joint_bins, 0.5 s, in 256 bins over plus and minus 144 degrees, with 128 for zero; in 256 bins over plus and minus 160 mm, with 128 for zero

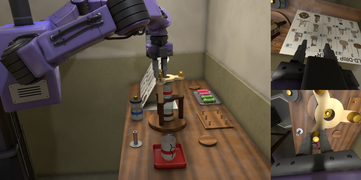R joints 114 23 68 89 84 95 -56, 518 -63 256, 0 0 -100, 100 -5 0, 23. L joints 126 35 52 75 90 101 -21, 591 255 312, 0 0 -100, 31 95 0, 50. Torso joints 754. Camera 173 -906 541, 25 90 -36, 95 -29 -7

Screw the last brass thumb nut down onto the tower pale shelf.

127 128 128 128 128 127 129 34 128 128 128 128 128 128 128 135 128
